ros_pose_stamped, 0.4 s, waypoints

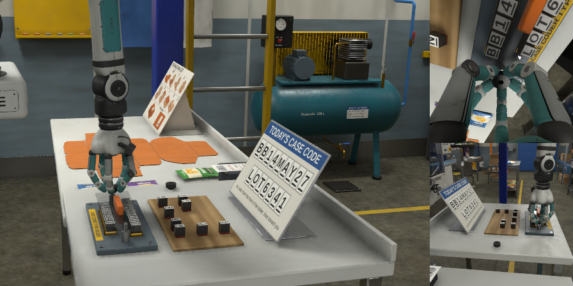R 374 79 57, 0 0 -100, -77 64 0, 24, tips 0 -21 145, 19 -7 145, 12 15 146, -11 16 145, -19 -6 146. Base. Camera 58 -1438 563, 35 90 -25, 93 -35 2
pose: {position: {x: 0.3735, y: 0.0788, z: 0.0567}, orientation: {x: 0.427, y: -0.904, z: 0.002, w: 0.000}}
gripper: {position: 0.0238}
thumb: {thumb_x: 0.0000, thumb_y: -0.0212, thumb_z: 0.1455}
index: {index_x: 0.0185, index_y: -0.0068, index_z: 0.1453}
middle: {middle_x: 0.0116, middle_y: 0.0152, middle_z: 0.1459}
ring: {ring_x: -0.0109, ring_y: 0.0161, ring_z: 0.1453}
little: {little_x: -0.0188, little_y: -0.0058, little_z: 0.1460}
base: {forward: 0.0000, left: 0.0000, turn_left: 0.000}

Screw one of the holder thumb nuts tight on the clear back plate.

pose: {position: {x: 0.3743, y: 0.0784, z: 0.0581}, orientation: {x: 0.020, y: -1.000, z: 0.002, w: 0.002}}
gripper: {position: 0.0091}
thumb: {thumb_x: 0.0000, thumb_y: -0.0092, thumb_z: 0.1395}
index: {index_x: 0.0025, index_y: -0.0008, index_z: 0.1363}
middle: {middle_x: 0.0005, middle_y: 0.0002, middle_z: 0.1348}
ring: {ring_x: -0.0019, ring_y: 0.0011, ring_z: 0.1353}
little: {little_x: 0.0002, little_y: -0.0008, little_z: 0.1349}
base: {forward: -0.0005, left: 0.0001, turn_left: 0.000}
